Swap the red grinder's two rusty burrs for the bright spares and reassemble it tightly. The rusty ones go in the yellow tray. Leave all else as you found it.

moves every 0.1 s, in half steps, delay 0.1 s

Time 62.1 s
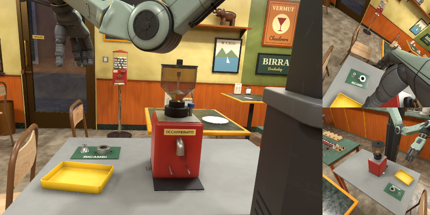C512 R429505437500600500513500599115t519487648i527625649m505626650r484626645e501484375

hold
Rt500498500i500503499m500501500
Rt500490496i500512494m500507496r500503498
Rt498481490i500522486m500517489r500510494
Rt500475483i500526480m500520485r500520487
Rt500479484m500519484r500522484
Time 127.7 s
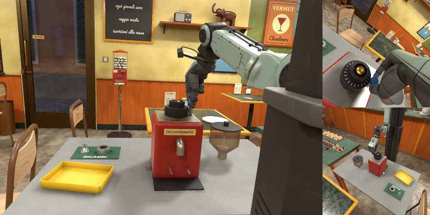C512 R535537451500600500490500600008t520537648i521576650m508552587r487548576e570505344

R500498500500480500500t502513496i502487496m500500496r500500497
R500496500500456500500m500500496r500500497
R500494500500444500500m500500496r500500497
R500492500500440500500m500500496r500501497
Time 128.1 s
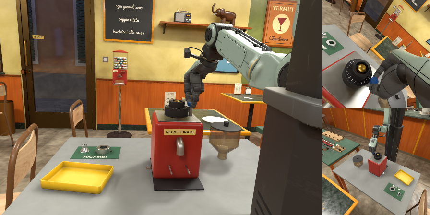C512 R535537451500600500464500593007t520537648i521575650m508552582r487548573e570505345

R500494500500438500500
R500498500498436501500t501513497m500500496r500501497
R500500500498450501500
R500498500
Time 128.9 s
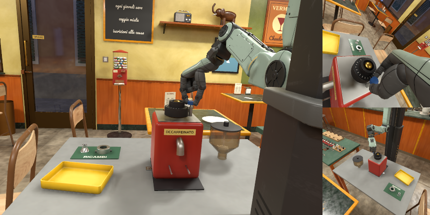C512 R535535451500600500426500567008t520537648i521575650m508554576r487551567e569505353

hold
R500482500500520500500
R499464504500536500500
R499468522500524500500
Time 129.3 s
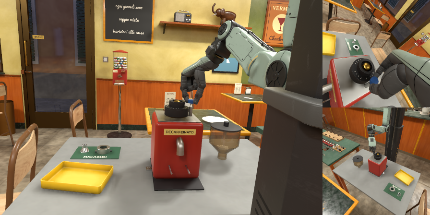C512 R535532452500600500436500577008t520537648i521575650m508554576r487551567e569505352

R498482543500502500500
R496496563500484500500
R495506567500476500500
R497518547500482500500
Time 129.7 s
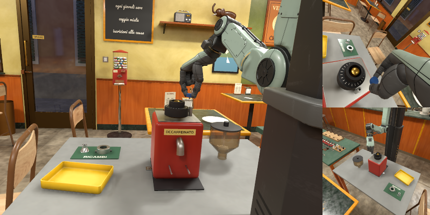C512 R534530463500600500430500572008t520537648i521575650m508554576r487551567e568503365

R499532523500490500500
R500544506
R499548498
R499544498
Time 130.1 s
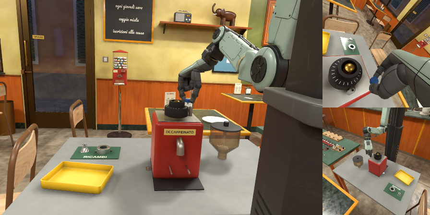C512 R534539466500600499427500569008t520537648i521575650m508554576r487551567e568503367

R500534500
R500522500
R500512500t502510497i501490497r500501500
R500504500t500503499i500497499
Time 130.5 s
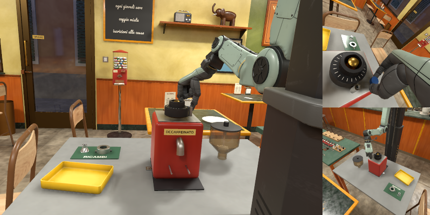C512 R534544466500600500427500569008t520537648i521575650m508554576r487551567e568503365

Rt500499500i500501500r500499500
Rr500499500
Rt500499500i500501500
Rt500499500
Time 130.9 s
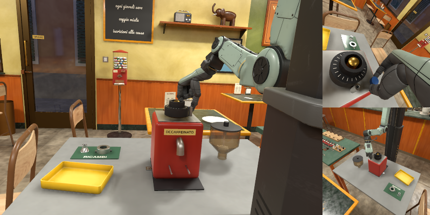C512 R534544466500600500427500569011t520535648i521577650m508554576r487550567e568503365

Rt500497500i500503500
Rt500496500i499504500
Rm500500501r500500501
Rm500499506r500499506
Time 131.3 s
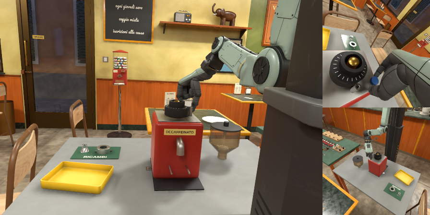C512 R534545466500600500427500569017t519532648i520581650m508554576r487550567e568503365

Rm500500507r500499508
Rr500500508
Rt500499500m500502504r500499506
Rm500500503r500499504
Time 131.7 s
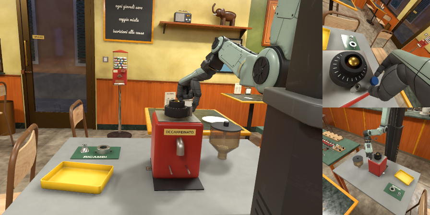C512 R534545466500600500427500569018t519531648i520582650m508554583r487549577e568503365

Rr500499503
Rm499500502
Rm499500502
Rm500500502
Rm500500502
R500496500m500500502
R500478500m500499502
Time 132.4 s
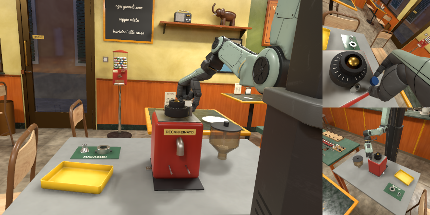C512 R534544466500600500427500569018t519531648i520582650m508554588r487548580e568503365

R500456500
R500444500m500499501
R500444500
R500466500
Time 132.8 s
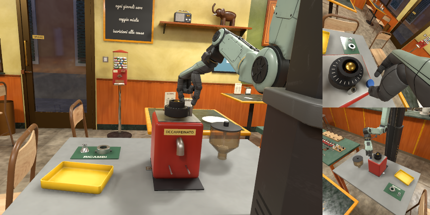C512 R534536466500600500427500569017t519531648i520582650m508553589r487548580e568503367

hold
R500500500
hold
hold
Rt500495501i500506501m500500505
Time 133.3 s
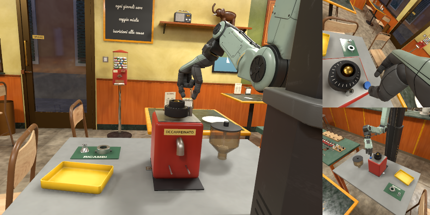C512 R534532466500600500427500569017t519531648i520582650m508552589r487548580e568502368

Rt500482503i500520503m499505525
Rt500468502i506533502m498530550
Rt500463499i507532499m498562553
Rt501473496i507524496m499566534
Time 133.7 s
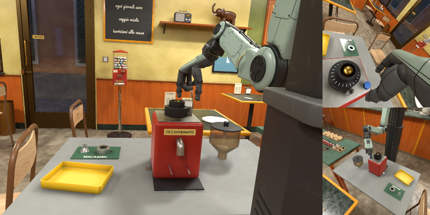C512 R534532466500600500427500569075t519501651i524613652m505578639r487548580e568502368

Ri506512497m503540510
Rt500494499m503520500
hold
Rt500506501i501499500m500498500
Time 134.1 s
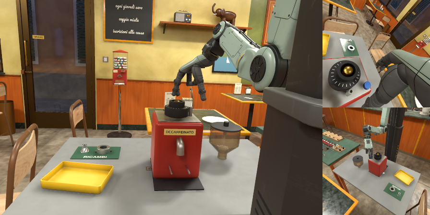C512 R534532466500600500427500569115t519486647i530625649m508624650r487548580e568502368

R500490500500518500500t500510502i501495501m500491500
R500476500500542500500t500512501i500492500m500488500
R499474496500554500500t500510500i500491500m500489500
R495478491502558499500t500507500i500490500m500489500
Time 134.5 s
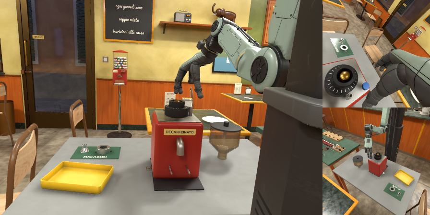C512 R534528466500600499448500585097t520498650i530616650m508612650r487548580e567503365

R492484488502556499500t500504499i500490500m500489500
R488492483500554500500t500502498i500489500m500489500
R485498480500556500500t500505499i500489500m500494500
R482502477499556498500t500509500i500489500m500495500
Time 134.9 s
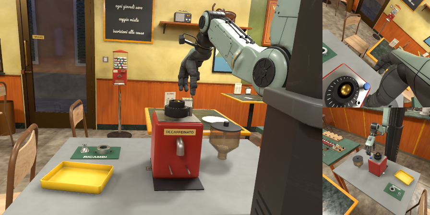C512 R531526463500600500488500599078t520504649i530603650m508599650r487548580e565504359

R482502477499556498500t500510500i500495500m500496500
R482502477500556500500t500510500i500495500
R482504477500556500500t500503500i500498500
R481504475500556500500t500499500i500499500
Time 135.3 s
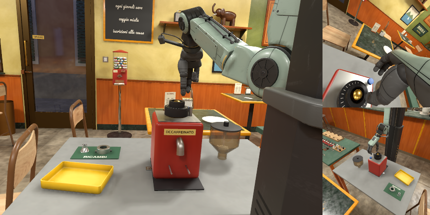C512 R527527457500600501531499595062t520515649i530596650m508596650r487548580e562504359

R474504467498556501500t500501500i500499500
R466504457498554501500t500504500i500498500m500498500
R474504467497536499500t500501500i500499500m500499500
R489502485497514499500t500501500
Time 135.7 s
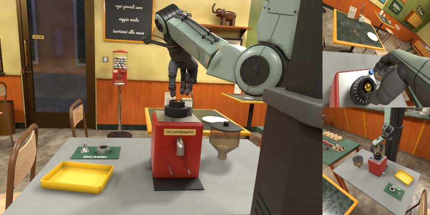C512 R522527450500600501562499579059t520516649i530595650m508595650r487548580e557503361

Rt500501500m500501500
hold
hold
hold
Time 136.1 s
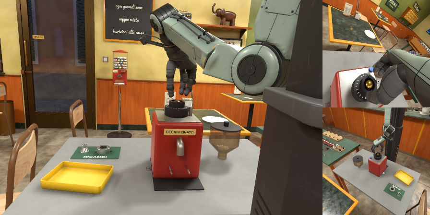C512 R521527450500600500564500577059t520517649i530595650m508595650r487548580e556503362

R498510501500514500500
R498522501500528500500
R500530500500522500500
R500532500500510500500t500502500i500498500m500498500
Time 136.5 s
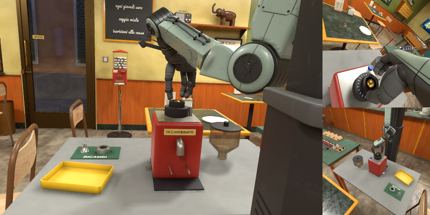C512 R521531450500600500574500567059t520517649i530595650m508595650r487548580e554502364

R500530500t500505500i500495500m500495500
R500522500t500508500i500492500m500491500
R502512499t500499500i500490500m500490500
Rt500505499i500498499m500499499
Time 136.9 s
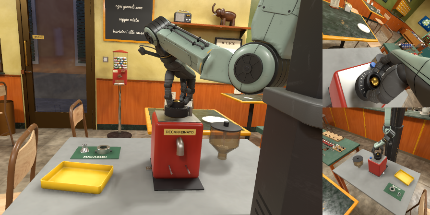C512 R521536450500600500575500566052t520519649i531590650m508590650r487548580e555502363

Rt501517498i499494499m500495498r500500497
Rt502530494i499490498m499491497r500500496
R499502498t502532493i499488498m499489497
Rt502532492i499485497m500486496r500500497
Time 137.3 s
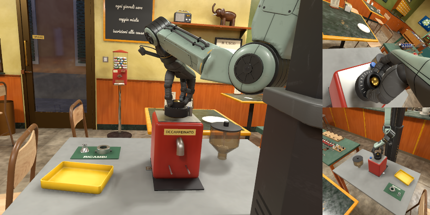C512 R521536449500600500575500566050t520521648i531590650m508590649r487548576e555502363

R502502499500498500500t502531493r500500497
R502502499498480501500i498484497r500500497
R500502500498462501500r500501497
R500502500500454500500r500501497
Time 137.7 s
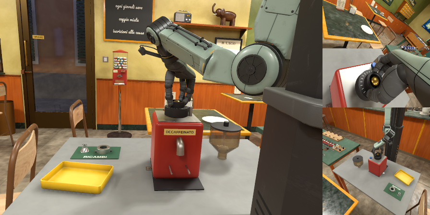C512 R521536450500600500565500576050t520521649i531590650m508590649r487549573e557503360

R500502500500452500500
R502504499500440500500m499486496r500501497
R502504499500428500500
R502502499501428502500
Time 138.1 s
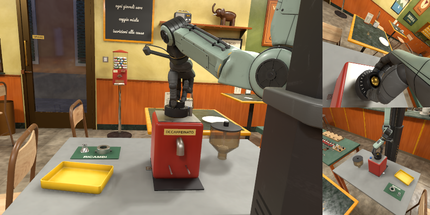C512 R521536450500600500526500597050t520521649i530590650m508590649r487550569e565505352

R502504499501432502500r500501498
R502502499500448500500
R502502499500474500500
hold
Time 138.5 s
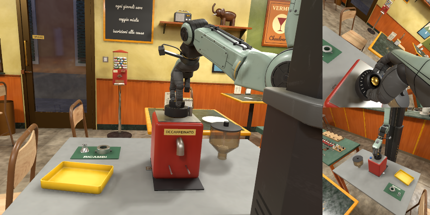C512 R521536450500600500489500599050t520521649i530590650m508590649r487551567e568505348

hold
R500504500500472500500
R500504500500446500500t501529494i499485498m500487497r500501500
R502504499500438500500t501528494i499486497m500488497
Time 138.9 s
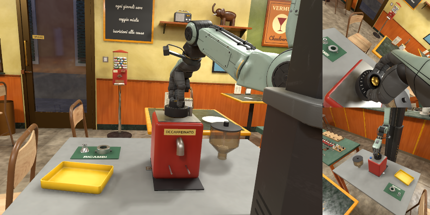C512 R521536450500600500475500597050t520521649i530590650m508590649r487551567e569505348

R502504499500438500500t501527494
R500504500500438500500t501526494i499487497m500488497
R502504499500436500500t501525495i499487498
R502504499500434500500m500489497
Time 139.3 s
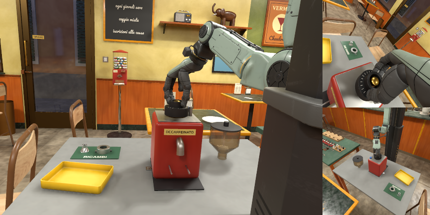C512 R521536450500600500430500571050t520521649i531590650m508590649r487552567e568505352

R500504500500430500500
R500504500499424498500t501524495
R502504499497418499500
R502504499498412501500
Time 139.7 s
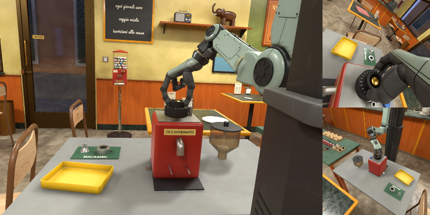C512 R521536450500600500403500523050t520521648i531590650m508590649r487552567e566503366

R502504499498410501500t501523496i499488498
R502504499500434500500t501511499i499494499m500495499
R500504500499470498500t501500500i500501500m500500501
R502502499t500499500m500501500
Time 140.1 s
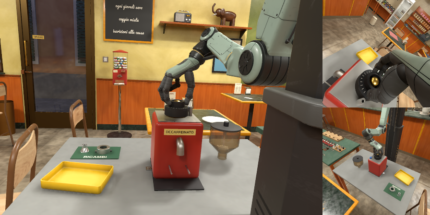C512 R521536450500600501403500477051t520520649i531590650m508590650r487552567e564499379

R502502499498500501500i500501500
R502502499500526500500t499500500m500501500
R500502500500564500500t500499500i500501500m500501500
R502500499500586500500t500496500i500504500m500504500
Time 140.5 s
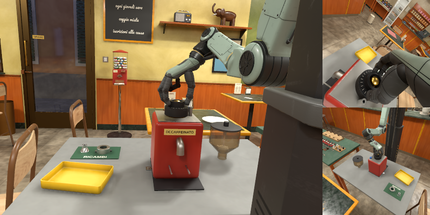C512 R521537450500600499400500499055t519519649i531592650m508592650r487552567e565501373

R501498497502586499500t500497500i500504500m500503500
R499498498502582499500
R498500501503576501500r500498503
R499500503503568501500t500501500i500499500r500497507
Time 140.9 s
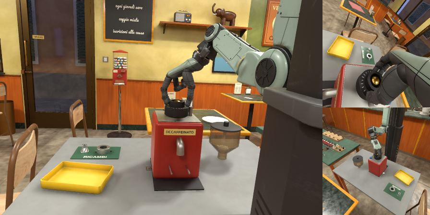C512 R521536449500600499415501552061t519516649i531596650m508595650r487552567e567504360

R500500500502566499500i500499500r500497508
R500498500502564499500r500498508
R499498498502562499500r500499506
R499500498500560500500r500500504
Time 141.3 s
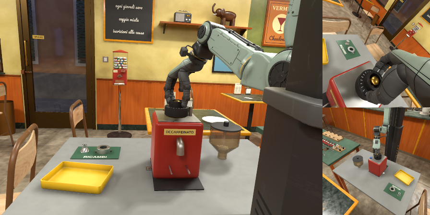C512 R521536449500600500456500590059t519517649i531595650m508595650r487548578e569505348

R498500501500560500500
R499500503500562500500
R498500501501562497500
R500500500499564498500
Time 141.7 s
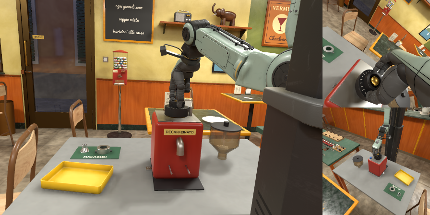C512 R521536450500600500501500600059t519517649i531595650m508595650r487548579e568505349

R498500501500568500500
R498500501500570500500t500501500i500499500m500499500
R498500501499576498500t500505500i500495500m500495500
R500500500497582499500t500508500i500492500m500492500
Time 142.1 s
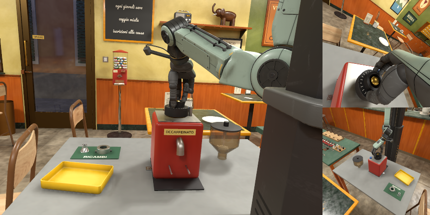C512 R521536450500600501553500585057t519518649i531594650m508594650r487548579e560504357

R498500501498562501500t500511500i500489500m500489500
R498500501499528498500t501504500i499499500m500499500
R500500500t503512498i499496499m500496498r500500497
R500500500498500501500t504521496i498492498m500492497r500500496
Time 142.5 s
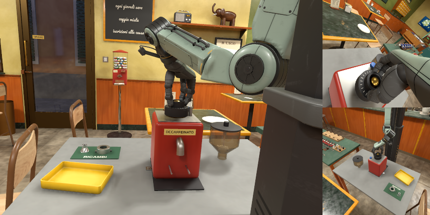C512 R521536450500600501575499566052t518519649i531590650m508590651r487548579e555502362

Rt503523496i499490498m500491497
Rt503524495i499487498m500488497r500500497
Rt503524495r500500497
R500500500500492500500r500500497
R500500500500460500500r500501497
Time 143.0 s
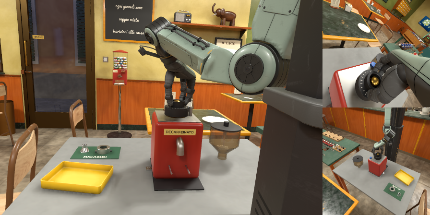C512 R521536449500600500575500566049t519521649i531590650m508589650r487549574e555502363

R501500502500428500500r500501497
R500500500500420500500
R500500500501426502500r500501497
R498500501501428502500
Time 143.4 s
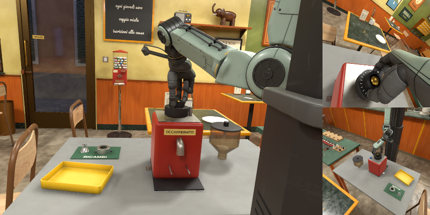C512 R521536449501600500533500594049t520521649i531590650m508589650r487550570e565505352

R498500501500432500500
R500500500500438500500r500502498
R500500500501438502500
R499500498501438502500
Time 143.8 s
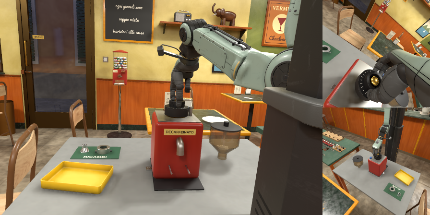C512 R521536450500600500483500599049t520521649i531590650m508589650r487551568e569505348

R499500498500438500500
R499500498500438500500
R499500498500438500500
R499500498498436501500
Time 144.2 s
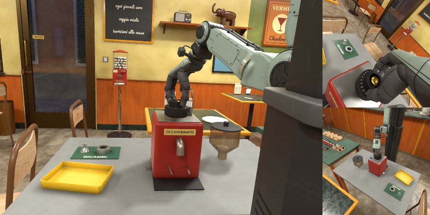C512 R521536450500600501445499583049t520521649i531590650m508589650r487552567e569505349

R499502498497434499500
R499502498499430498500
R499500498500422500500
R499502498498416501500
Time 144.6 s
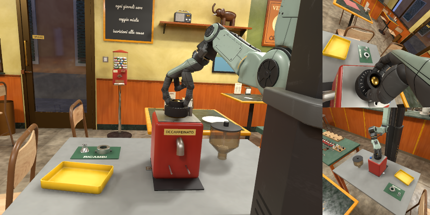C512 R521536450500600501408500539049t519521649i531590650m508589650r487552567e567503364

R499502498497412499500
R501500497499416498500t502517497i499491498m500492498
R501500497500450500500t501505500i500497500m500498500
Rt500499500i500501500m500501500
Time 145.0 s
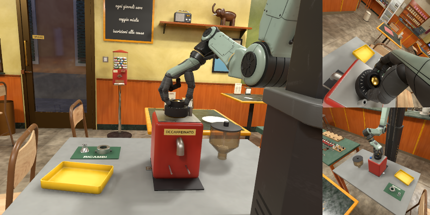C512 R521536450500600501402500478049t519521649i531590650m508589650r487552567e564499379

hold
R502500499499510498500i500501500m500501500
R501500502499546498500t501500500i500501500m500501500
R501500502500580500500t501497500i500504500m500503500
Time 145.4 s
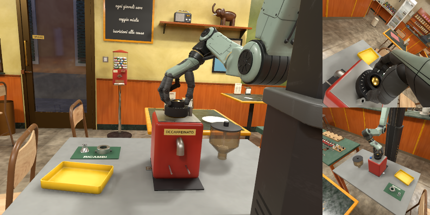C512 R521536450500600500401500483053t518519649i532592650m508592650r487552567e565500376

R502500499500590500500t501495500i500505500m500504500
R501498497502586499500i500503500
R500498500502580499500t500499500r500498505
R499498503503576501500t500501500i499499500r500496508
